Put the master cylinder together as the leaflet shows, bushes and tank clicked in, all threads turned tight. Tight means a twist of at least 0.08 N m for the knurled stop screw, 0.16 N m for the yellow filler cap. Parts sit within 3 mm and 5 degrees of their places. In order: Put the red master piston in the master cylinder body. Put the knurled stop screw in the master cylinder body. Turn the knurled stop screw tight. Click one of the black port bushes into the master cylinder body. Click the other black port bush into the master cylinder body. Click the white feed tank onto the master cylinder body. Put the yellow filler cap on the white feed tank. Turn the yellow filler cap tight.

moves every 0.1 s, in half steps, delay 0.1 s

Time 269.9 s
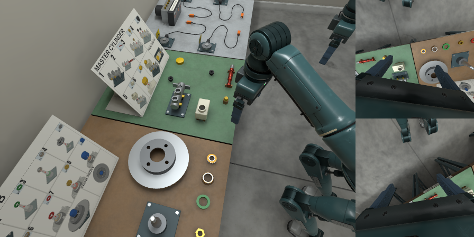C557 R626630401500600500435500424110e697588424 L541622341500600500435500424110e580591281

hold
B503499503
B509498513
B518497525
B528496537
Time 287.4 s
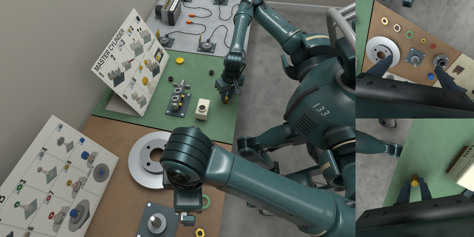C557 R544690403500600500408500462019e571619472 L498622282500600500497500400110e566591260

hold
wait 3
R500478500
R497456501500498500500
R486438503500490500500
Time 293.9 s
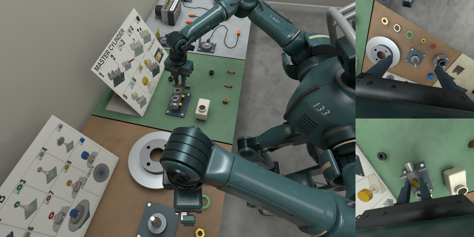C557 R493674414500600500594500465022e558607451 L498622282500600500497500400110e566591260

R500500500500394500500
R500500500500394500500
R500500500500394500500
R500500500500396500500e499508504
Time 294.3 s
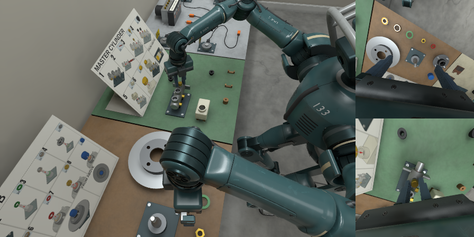C557 R493674414500600500590500544022e557610454 L498622282500600500497500400110e566591260

R500500500500396500500
R500498500500394500500
R500500500500394500500
R500502500500396500500
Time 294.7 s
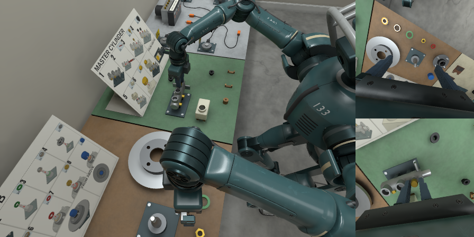C557 R493674414500600500531500595022e556613455 L498622282500600500497500400110e566591260

R500500500498396499500
R500500500500394500500e499506502
R500500500500394500500
R501500498500396500500
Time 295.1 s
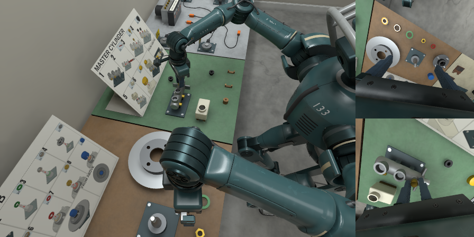C557 R493674414500600500453500588022e556616456 L498622282500600500497500400110e566591260

R500500500500396500500
R500500500500394500500
R500500500500394500500e499506502
R500500500498394499500
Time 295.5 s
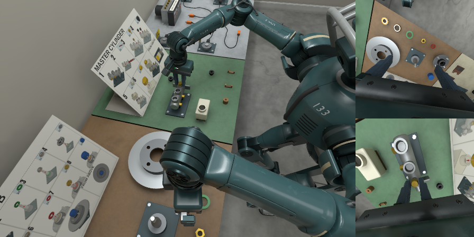C557 R493674414500600500404500528022e556618456 L498622282500600500497500400110e566591260

R500500500498394499500
R499500502500396500500
R500500500502396501500
R500500500500394500500e498502499
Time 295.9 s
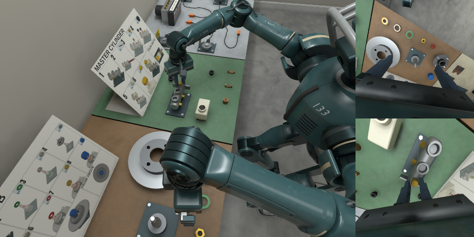C557 R493674414500600500413500450022e556620457 L498622282500600500497500400110e566591260

R500500500500394500500
R498500499500396500500
R500502500501400498500
R500500500500432500500
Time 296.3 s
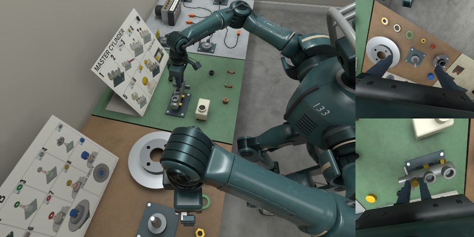C557 R493674414500600500476500403022e555622457 L498622282500600500497500400110e566591260

R500500500500478500489
R500500500500536500500
R500500500500586500500e503488499
R499500502500606500500
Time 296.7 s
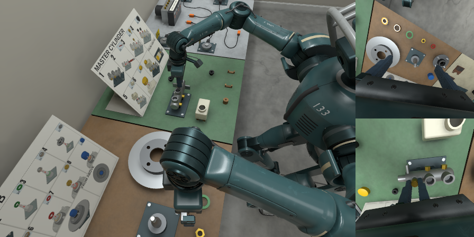C557 R493674414500600500475500403017e555622457 L498622282500600500497500400110e566591260

R499500502500608500500
R499500502500610500500
R499500502502610501500
R499500502502610501500e501486496
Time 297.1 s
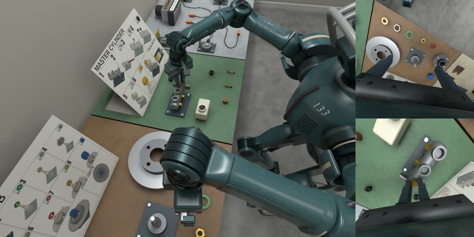C557 R493674414500600500411500454017e555620457 L498622282500600500497500400110e566591260

R499500502500608500500
R499500502500608500500
R499500502500610500500
R499502502500610500500e501488496
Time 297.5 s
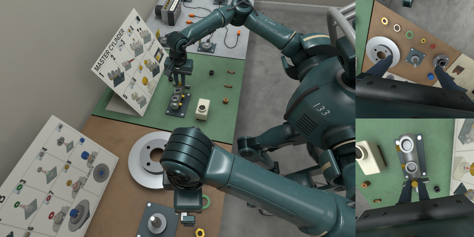C557 R493674414500600500406500534017e556618457 L498622282500600500497500400110e566591260

R499502502500608500500
R499502502500608500500
R499502502500610500500
R499502502501610498500e501484492
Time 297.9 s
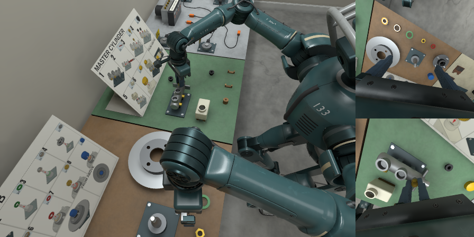C557 R493674414500600500462500592017e556616456 L498622282500600500497500400110e566591260

R499502502501608498500
R499502502502610501500
R499502502502610501500
R499502502500610500500
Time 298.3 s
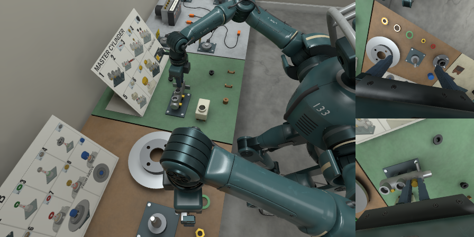C557 R493674414500600500543500590017e557613455 L498622282500600500497500400110e566591260

R499502502500608500500
R499502502501608498500e502482490
R500502500501610498500
R500502500502610501500
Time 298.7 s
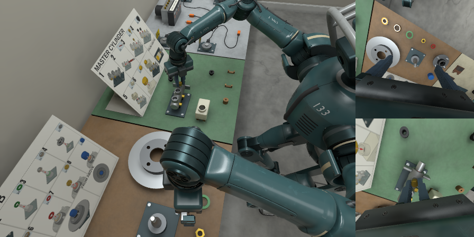C557 R493674414500600499596500529017e557610454 L498622282500600500497500400110e566591260

R500502500502608501500
R500502500501608498500
R500502500500602500500
R500502500500564500500
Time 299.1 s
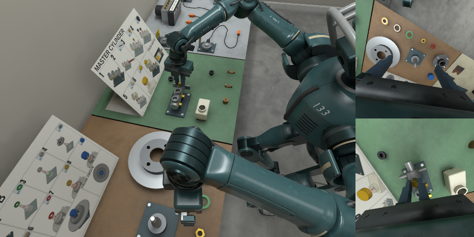C557 R493674414500600500586500450017e557607452 L498622282500600500497500400110e566591260

hold
hold
hold
R500502500500496500510
R500502500500486500506
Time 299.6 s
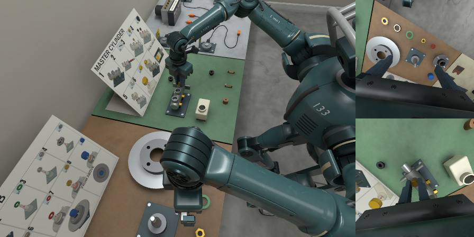C557 R493674414500600500575500434017e558606451 L498622282500600500497500400110e566591260

R500502500500450500500
R500500500500412500500e498508506
R501500503500394500500
R500498500500392500500
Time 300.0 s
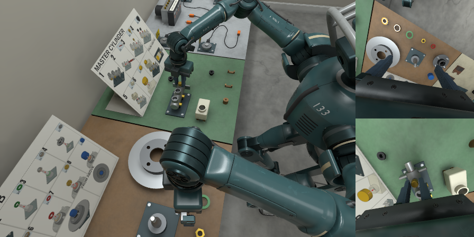C557 R493674414500600500594500466023e557607452 L498622282500600500497500400110e566591260

R500500500500394500500
R500500500500394500500
R500500500500392500500
R500500500500392500500e497508501
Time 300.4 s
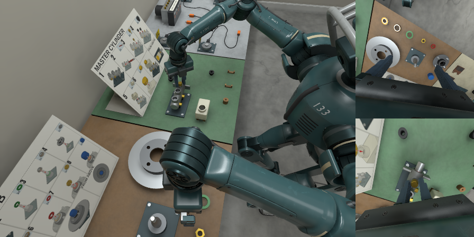C557 R493674414500600500589500546023e557611454 L498622282500600500497500400110e566591260

R498500499500392500500
R500500500500392500500
R500500500500392500500
R500500500500394500500
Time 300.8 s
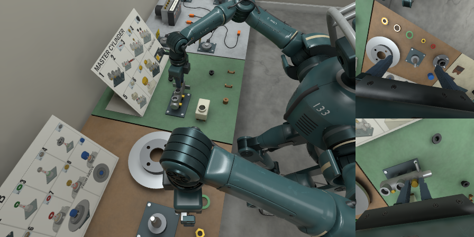C557 R493674414500600500527500596023e556614455 L498622282500600500497500400110e566591260

R500500500500392500500
R500500500500392500500e499510504
R500500500500392500500
R500500500500392500500
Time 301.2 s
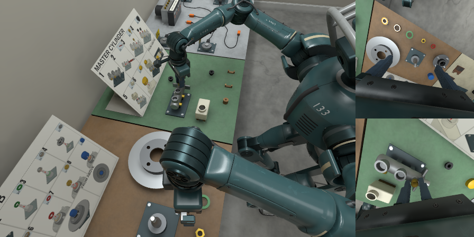C557 R493674414500600500448500585023e556617456 L498622282500600500497500400110e566591260

R500500500500394500500e499506502
R500500500500394500500
R500500500500392500500
R500502500500392500500
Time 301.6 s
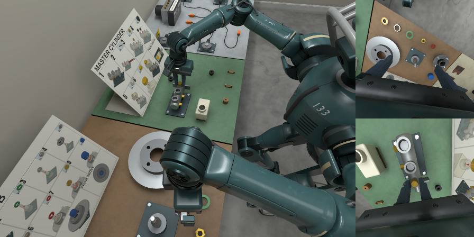C557 R493674414500600500402500520023e556618457 L498622282500600500497500400110e566591260

R500500500500392500500
R499500502501392498500e498504499
R500500500501392498500
R500500500500394500500
